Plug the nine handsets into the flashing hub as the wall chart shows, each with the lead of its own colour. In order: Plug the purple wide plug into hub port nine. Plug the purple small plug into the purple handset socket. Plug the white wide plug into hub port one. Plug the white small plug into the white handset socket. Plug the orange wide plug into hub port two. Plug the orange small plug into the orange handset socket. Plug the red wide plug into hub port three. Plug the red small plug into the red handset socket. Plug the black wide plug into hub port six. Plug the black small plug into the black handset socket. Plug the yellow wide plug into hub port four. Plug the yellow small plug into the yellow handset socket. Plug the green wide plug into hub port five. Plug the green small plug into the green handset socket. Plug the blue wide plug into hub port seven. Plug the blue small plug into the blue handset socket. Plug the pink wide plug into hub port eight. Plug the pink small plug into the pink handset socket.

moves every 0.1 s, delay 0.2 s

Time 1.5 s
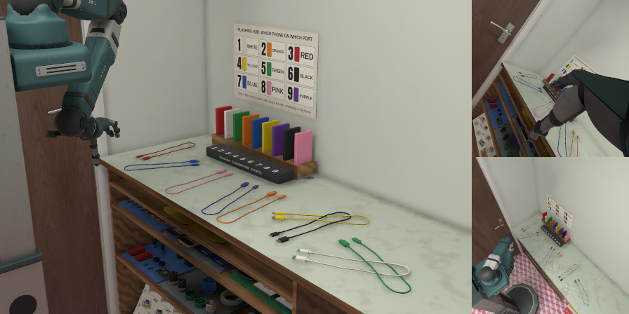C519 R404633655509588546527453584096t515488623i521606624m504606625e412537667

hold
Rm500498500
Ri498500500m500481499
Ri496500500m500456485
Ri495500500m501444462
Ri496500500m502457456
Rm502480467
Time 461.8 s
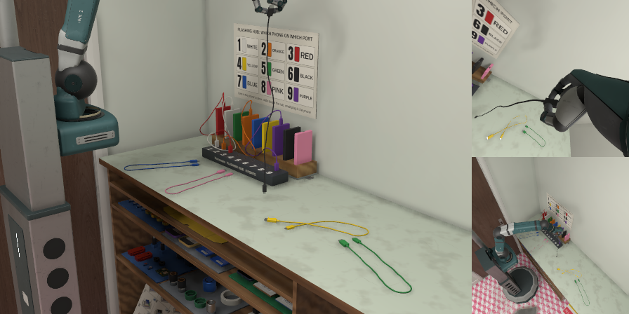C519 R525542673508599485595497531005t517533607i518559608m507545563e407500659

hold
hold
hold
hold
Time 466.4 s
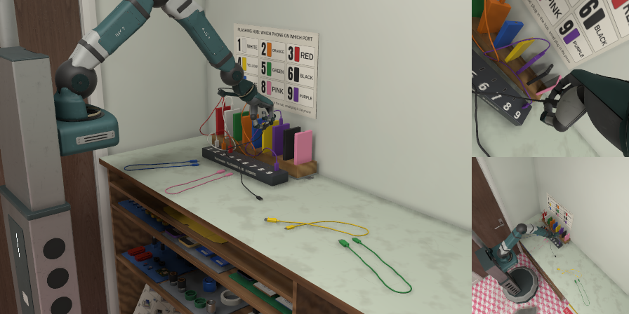C519 R526642725515598489578495562004t517533607i518559608m507545563e444526684

R513545488499501498500
R507542493499500499500
R502536497
R500528499
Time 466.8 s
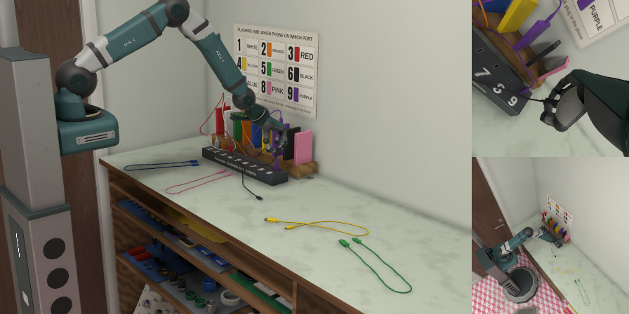C519 R535661717517597485579495561004t517533607i518559608m507545563e456540684

R500515500t502510496i502490494
hold
R499502501
hold
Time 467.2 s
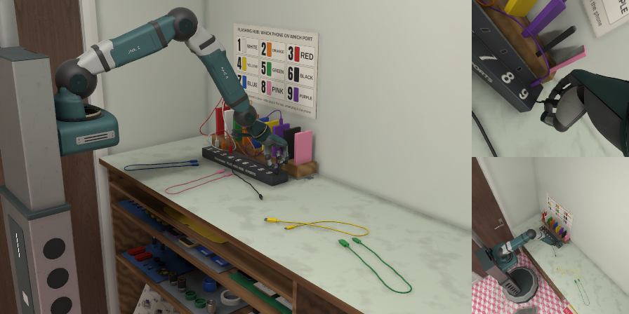C519 R536673716518597485579495561004t517533607i518559608m507545563e460549686

hold
R498502501500500500500
R498502501501501500500
R498502501505506502500t502509496i501491494
R498503500508511504500t502508497i501491495
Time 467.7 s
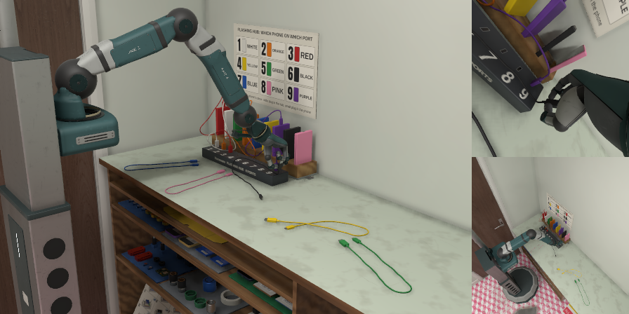C519 R536673716518597485579495561004t517533607i519559608m507545563e460549686

R498504500510513504500i501492495
R497504500511514504500
R497504500511514504500
R497504500511514505500t502507497
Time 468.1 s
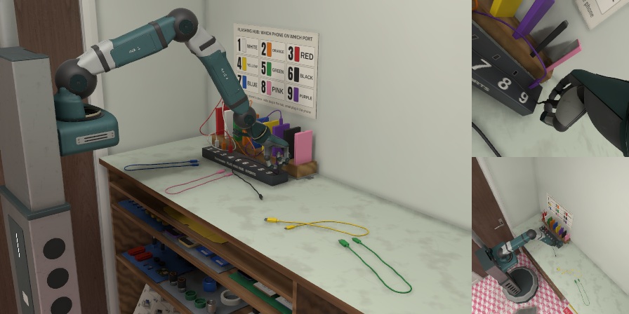C519 R536673717512599495588491547005t517533607i518560607m507545562e461549685

R497505500511514505500
R497505500511514504500i501492496
R497504500511513504500i501493497
R497504500511513504500
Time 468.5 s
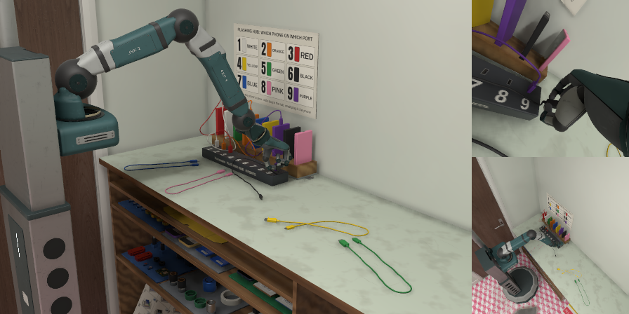C519 R535674717507599508595491529005t518532607i518560607m507545562e461550685

R497505500511513504500
R497507500510512504500
R498508500
R499508500501501501500
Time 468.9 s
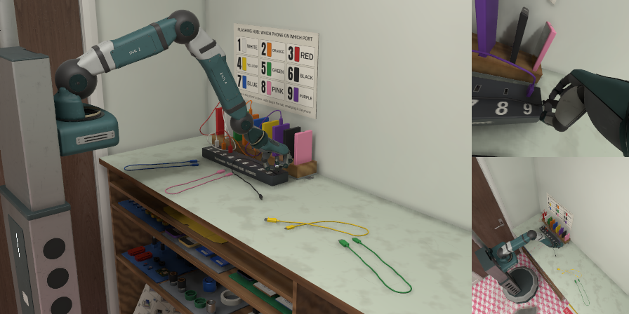C519 R534675718505597525600493507005t518532607i518560607m507545562e462551684

R501507500495495500500
R502506500491490499500
R502505501489487499500
R501504501488486499500
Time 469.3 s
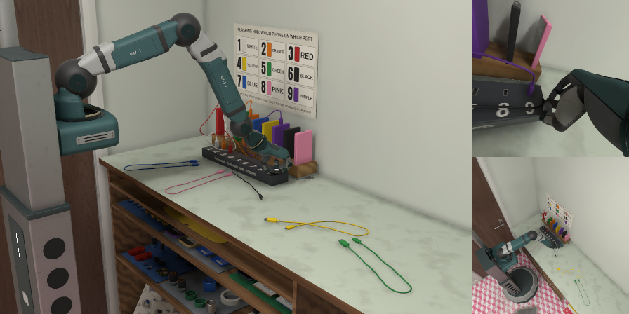C519 R534678717504597523600494508005t519533606i518560607m507545563e462553684

R500504500488486498500
R500504500489486497500
R500504500489486496500
R500503500489485495500
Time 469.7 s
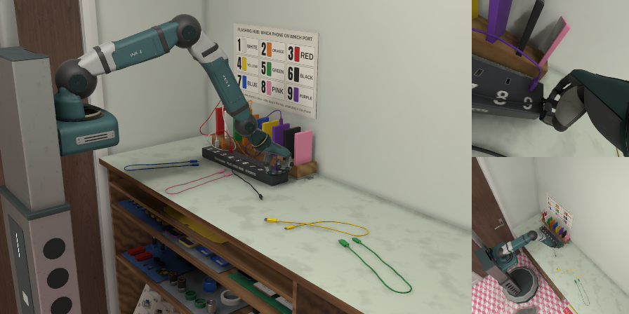C519 R536679717504600507596494528005t519533606i518560607m507545563e463554685

R500503500489485495500
R500503500489486495500
R500503499489486495500
R499502499490487496500
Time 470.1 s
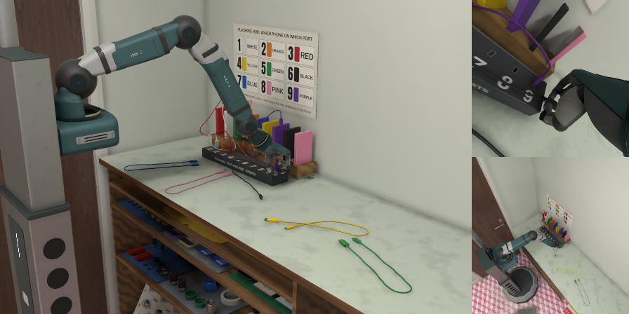C519 R537679716512599493587493549004t519533606i518560607m507545563e463555686

R499502500494492497500
R499501500497497499500t499506498
R499501499499499500500
hold
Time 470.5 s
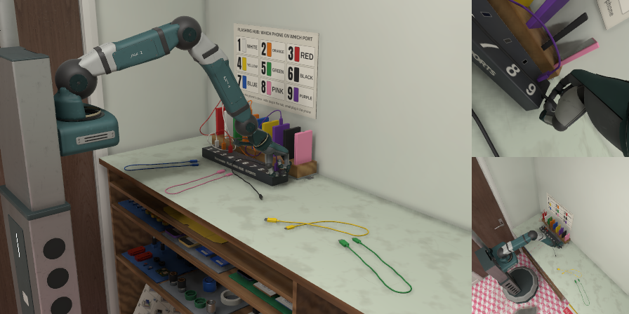C519 R537680716519597484579494561004t519534606i518560607m507545563e463555686

R498502500
R498506500
R498510500t499505498
R498512500t500505498
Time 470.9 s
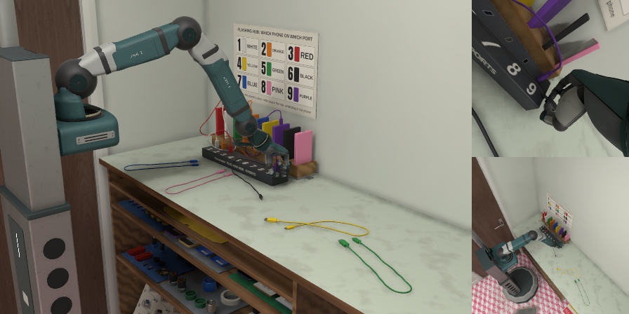C519 R537680716519597484579495562004t518534606i518560607m507545563e463555686

R498511500
hold
R500500500
R500493499
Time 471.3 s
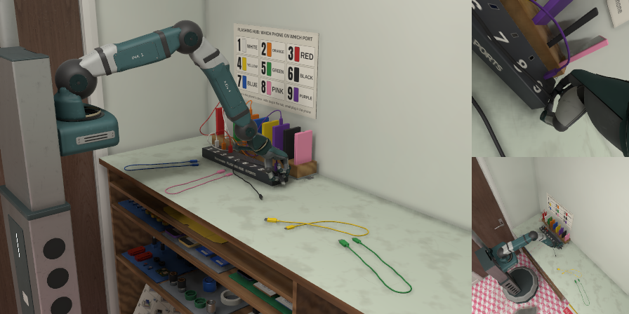C519 R537684716519597484579495562004t518533606i518560607m507545563e464559687

R500485499
R500479499
R500479499
R501486500
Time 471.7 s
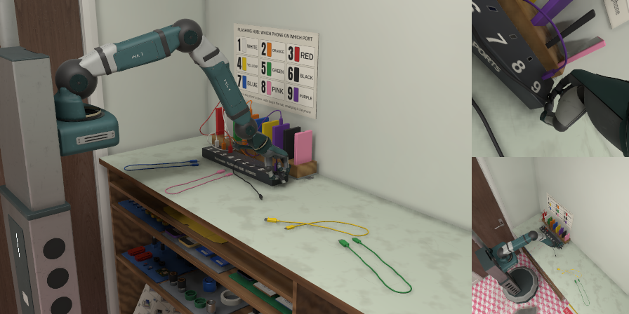C519 R537681716519597484578495562004t518533607i518559607m507545563e463556686

hold
hold
R500500500
R500497500t500507497
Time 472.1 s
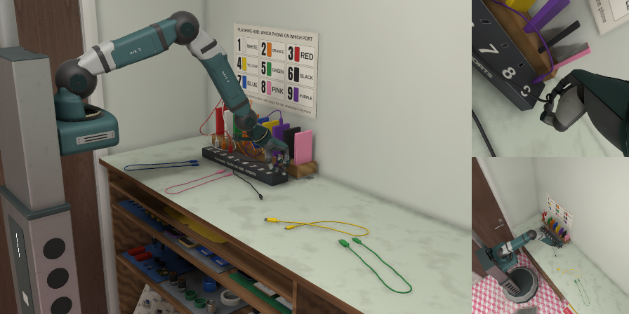C519 R537675716519597484578495562004t518533607i518559607m507545563e461551686

R501484500t500509495i502491495
R502469501t500510495
R503459504i502490495
R504458508501500501500
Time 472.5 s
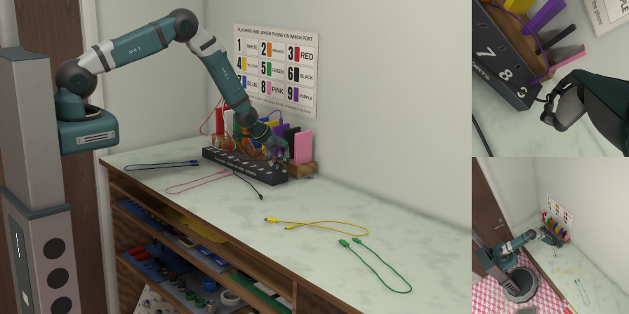C519 R537671716519597484578495562004t517533606i518559607m507545563e460549685

R507462516501500502500
R509468524502500502500
R511476531503500502500
R512481535504501503500
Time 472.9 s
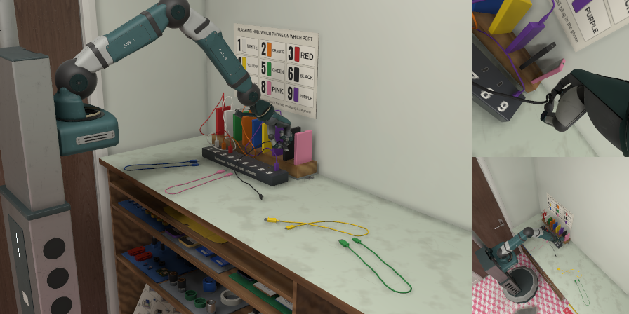C519 R539654721518597485578495562004t517533606i519559607m507545563e455539684

R511484537504501503500
R511485537504501503500
R512487536503500502500
R514491532503500502500
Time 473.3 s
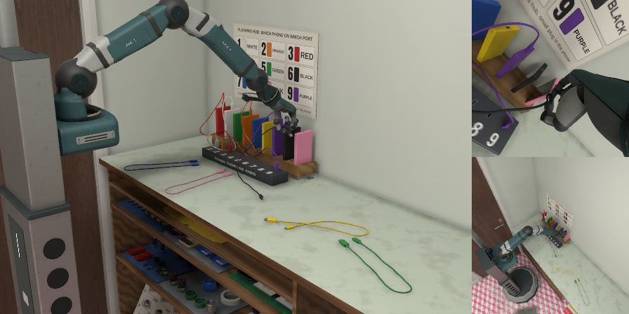C519 R544646736513599490579495561004t517533606i519559607m507545563e454540689

R515501525
R515510517
R510514509
R505514503
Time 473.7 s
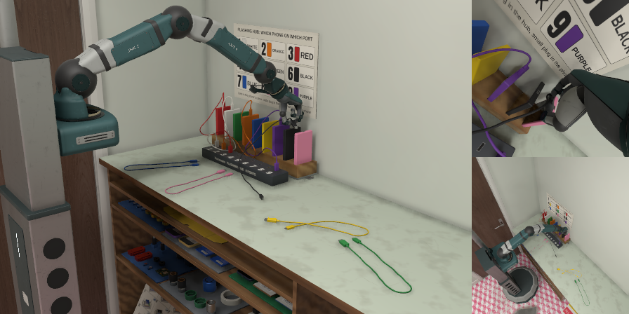C519 R550644748510599493580496560004t517533606i519559607m507545563e456548694

R503509498500500499500
R504504494
R506499493500500499500
R505497493499500499500
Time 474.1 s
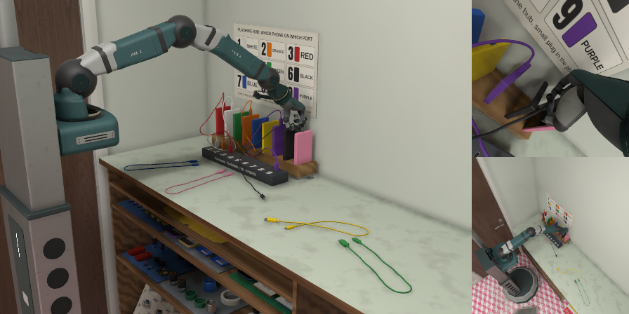C519 R553649749511599493580496560004t517533606i519559607m507545563e458555695

R504495494
R504493494
R504492494500500499500
R504492494
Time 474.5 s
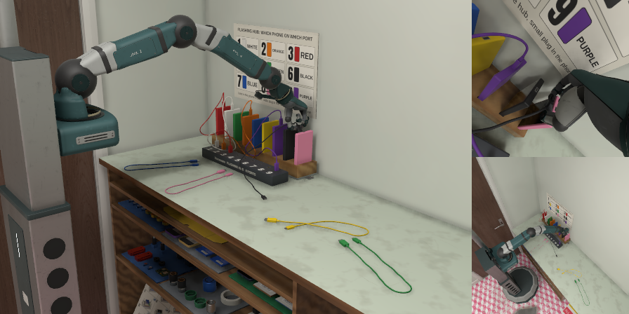C519 R554648747512599492580495560004t519533606i519559607m507545563e459555694

R500489497
R494485501t500509496i501492496
R485483497500500501500t500503500i500499501
R476485490500501501500t500503500i500498501
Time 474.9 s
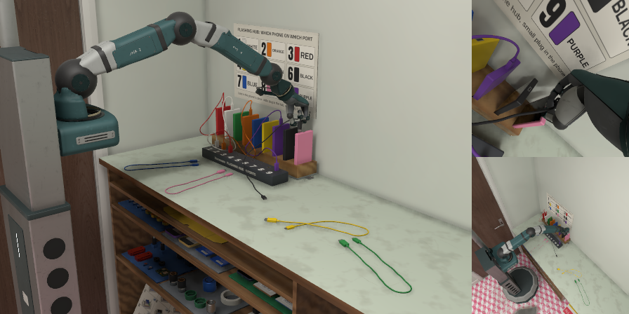C519 R555643745513599492580495560000t518540603i520552604m506545563e458552693

R467495486502503502500t500504499i500497500
R461508485504505503500t500507497i501494498
R465514487504505503500i501493497
R481509493t501507496
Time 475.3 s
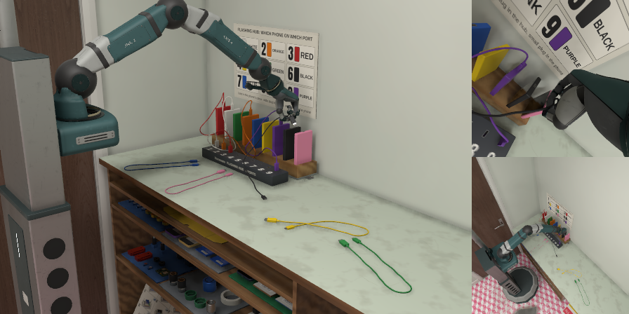C519 R541641740510599495582494557000t518541604i519552606m506545563e451538690

R495503498t501508496
Ri501493497
hold
R500500500500500500500
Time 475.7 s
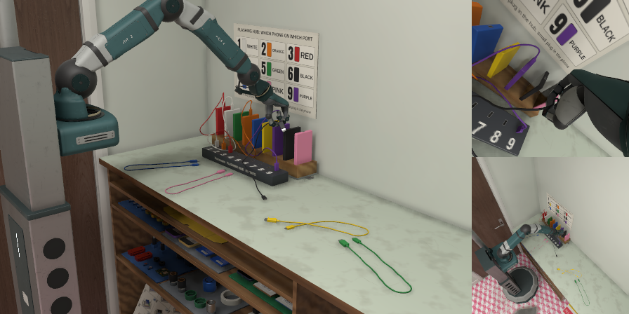C519 R537643738509600497584494555000t518541605i519551606m506545563e450535690

Rt501509495i502492496
hold
R497503493500502501500t501508496i501493497
R492507481501505502500
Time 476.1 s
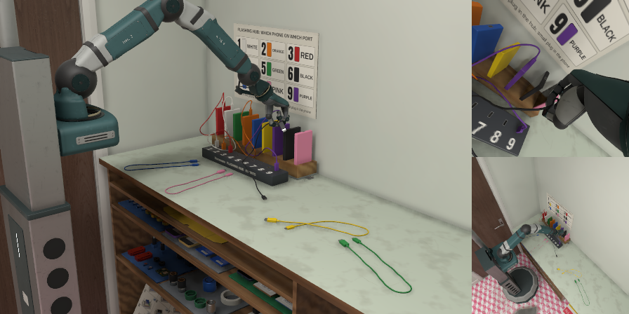C519 R537643738509600497584494555000t518541606i519551607m507545563e450535690

R490510474502507503500i501494497
R490511472502508504500t501508496
R492513471501508504500
R494515471501508503500t501507496
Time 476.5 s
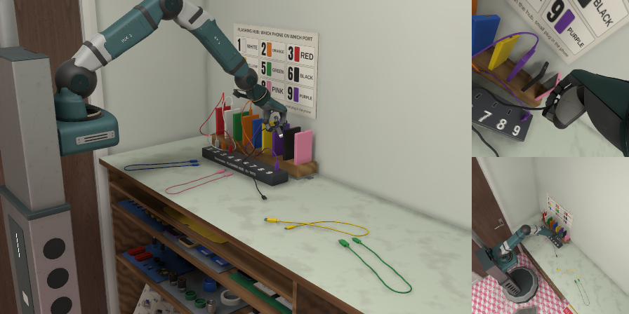C519 R533647729504600498588497547000t518541606i519551607m507545563e450533686

R498517471501507502500
R502519472501506502500
R506520474500506501500i501495497
R510520475500505501500
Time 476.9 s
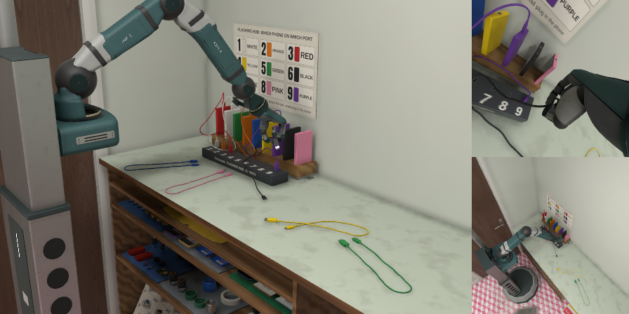C519 R531653718501600500592499538000t518541606i519551607m506545563e452533683

R511521476500505500500
R512521476500505500500
R512521477500504500500
R512521476500504500500
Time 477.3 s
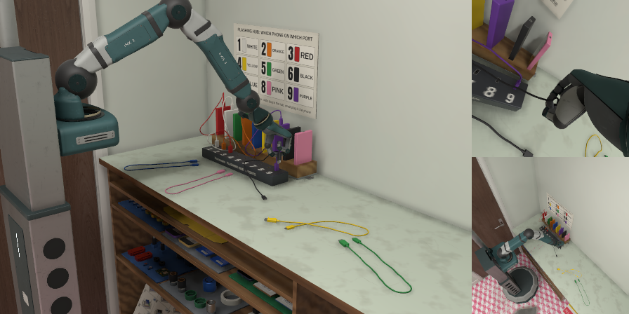C519 R535662708500600500595500531000t518541606i519551607m507545563e457539680

R511520478500504500500
R511520479500504499500
R508520484500503499500
R506519488500502500500
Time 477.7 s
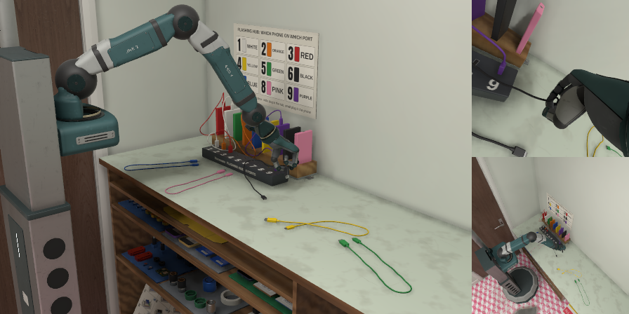C519 R540671699499600500597501524000t518541606i519551607m506545563e462546676

R504517492500501500500
R502516495
R501514498
R500514499
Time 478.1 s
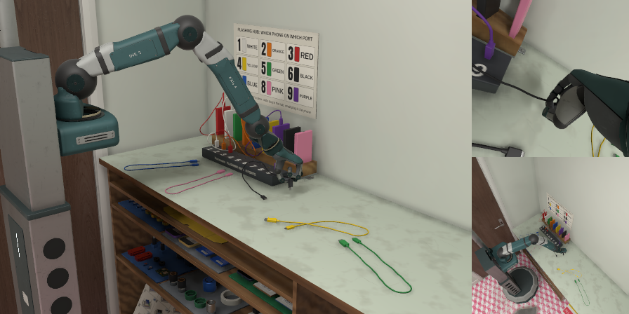C519 R542679695500600500598500522000t518541606i519551607m507545563e466553674

R500512501
R500511503
R499509505
R498509505500499500500
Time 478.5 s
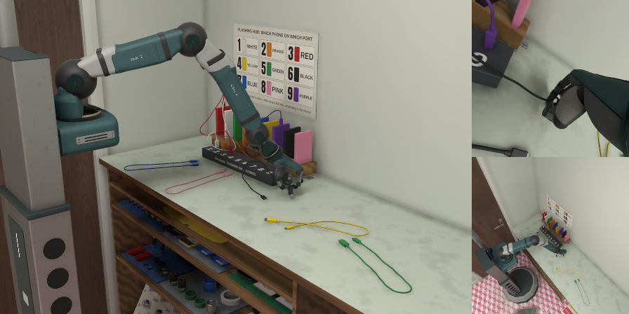C519 R543685695500600500598500522000t518541606i519551607m506545563e467559674

R498508505
R499508505
R499506504500499500500t500504498i500498498m500500501
Rt499493501i499510501m500499505
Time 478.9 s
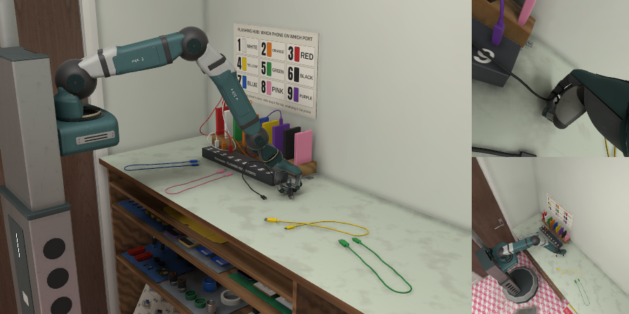C519 R542689697500600500597500523000t518541606i519551607m507545563e468562676

Rt498484500i498517500m500499509
Rt498479501i497520500m500499509
Rt499483500i498519499m500499508
R500501500i498516498m500499506
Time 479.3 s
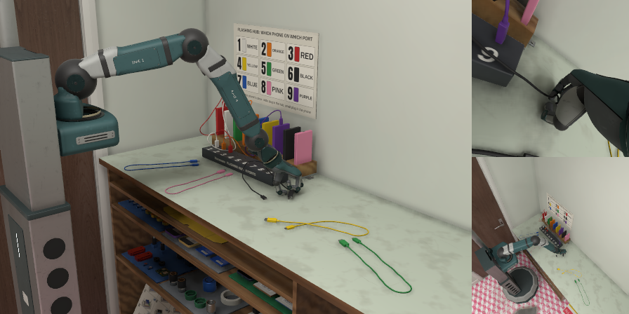C519 R542690697500600500597500524006t517532607i518562608m507544568e468563676

Ri499511498m499500505
Rm499500505
Ri500500499m499500502
Ri500495501m500500499
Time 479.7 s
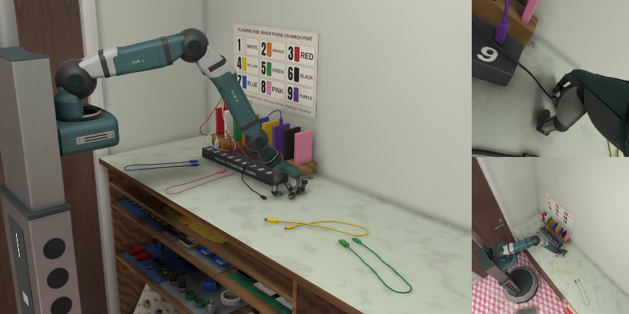C519 R542690697500600500597500524028t516519607i516581607m506543575e468563676

Ri500494501
Ri500495501m501500498
hold
R500495500m500500499
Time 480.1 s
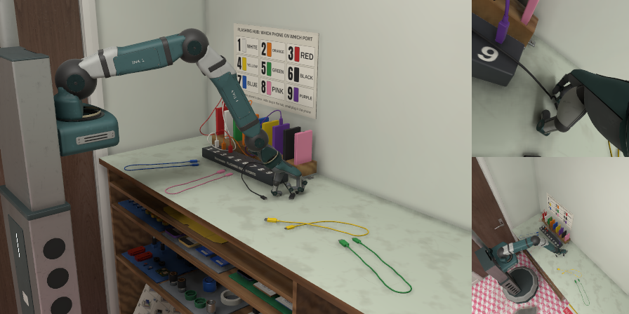C519 R542690697500600500597500523026t516518607i516576607m506543575e468563676

R500488500
R501485497501502500500
R502485492502503500500
R503488487502505499500
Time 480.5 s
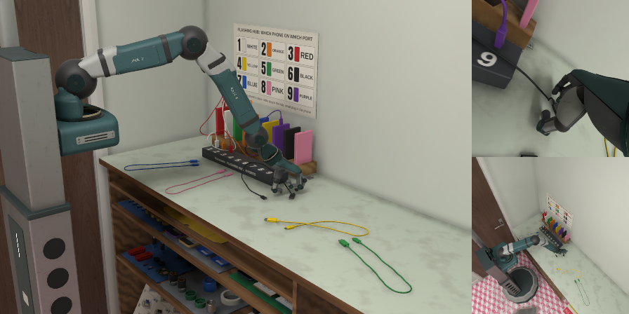C519 R542687697500600500597500523026t516519607i516575607m506543574e468561676

R504492483503507499500
R505495480504509499500
R504496479504509500500
R504495480504508499500
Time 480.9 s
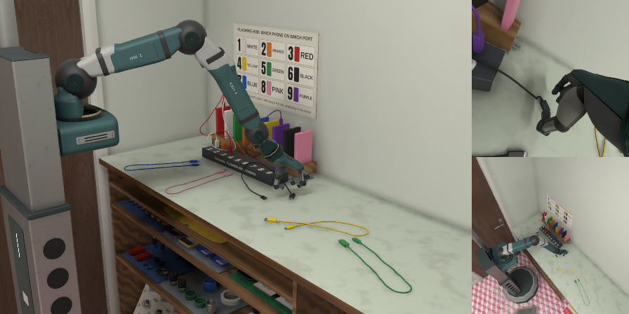C519 R544682690502600505599498512026t516519607i516575607m506543574e467556672

R505495480504508499500
R504496485503506499500
hold
hold
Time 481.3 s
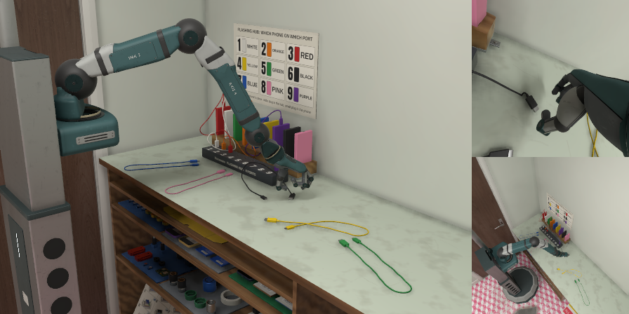C519 R545680683503599510600497502026t516519607i516575607m506543574e467555668

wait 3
R500500499
hold
hold
R499501501i500499500
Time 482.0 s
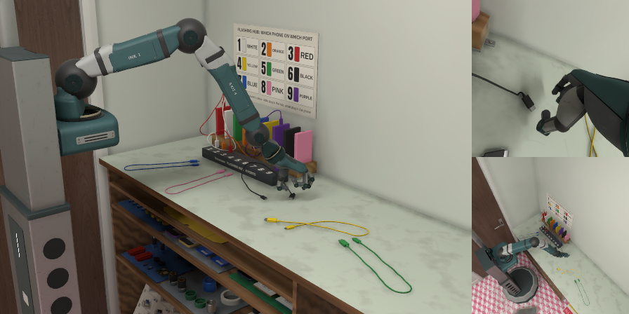C519 R546680682504599510600496501026t516519607i516575607m506543574e467555667

R499506509502501500500t501504500i501495500
R498512518504502500500
R498514520505502500500t501504500i501495500
R499514516504502500500i500495500
R500511510
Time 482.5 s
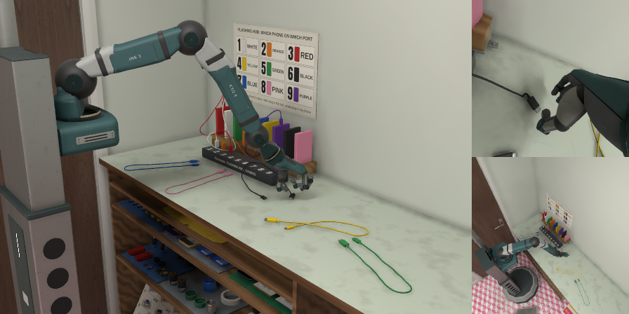C519 R545683688504599514600497499020t517522607i517571607m506543574e468559670

R499510505501501500500t500498500i500499500
R500508502t500501499i501497499m500500499
R500508500500500500500t500503500i500498500m500500501
R500505500t500504500m500500501
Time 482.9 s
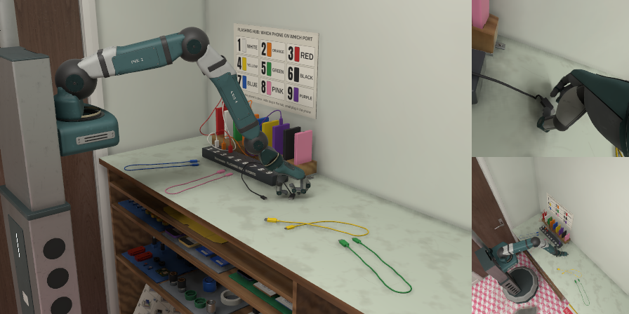C519 R545688691504599517600497497017t517523607i517567607m506543574e469562671

Rt501504500m500500501
Rt500501500i500498500m500500499
Rt500503500i500496500m500501500
Rt500504500i500495500
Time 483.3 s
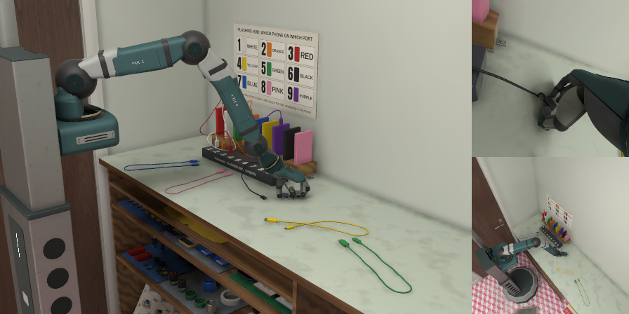C519 R545690691504599517600497497014t517526606i517566607m506543575e469564672

Ri500495500
Rt500504500i500495500
Ri500495500
Rt500499499i500499499
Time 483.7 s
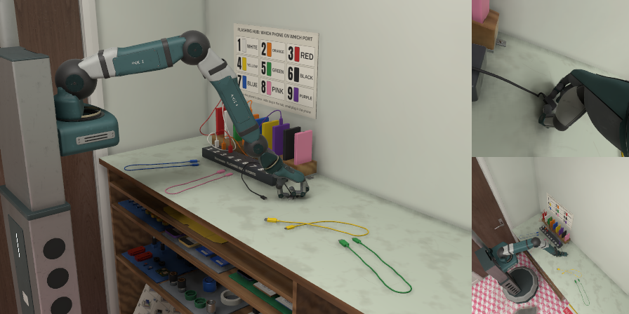C519 R545690691504599517600497497008t517530606i518562608m506544574e469564672

Rt501501498i501498498m500500498
Rm500500497
Rt501504499i501497499
R500498500i500497499m500500497
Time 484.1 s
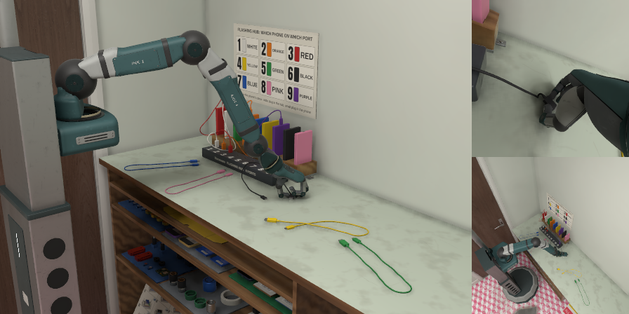C519 R545690691504599517600497497007t518530606i518560607m506544573e469564672

R500497500m500500497
R500495500i500496499m500500497
R500495500t500502499m500500497
Rm500500497
